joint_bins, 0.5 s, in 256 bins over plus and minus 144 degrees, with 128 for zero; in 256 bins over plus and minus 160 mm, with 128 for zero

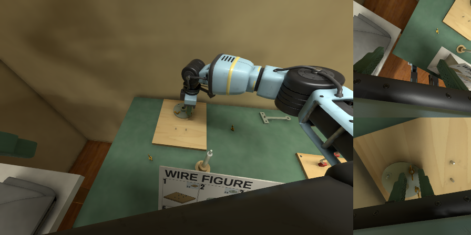R joints 112 23 -97 71 -93 78 -23, 606 -146 51, 0 0 -100, -95 32 1, 25. L joints 136 51 -52 139 122 -114 95, 303 222 381, 25 1 -97, 0 -100 -1, 110. Torso joints 369. Base. Head -10 52. Camera 202 -13 532, 61 -11 -79, -17 -98 0

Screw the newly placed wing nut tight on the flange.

128 128 128 128 128 128 74 58 128 128 128 128 128 128 128 255 128 128 128 128 128 128
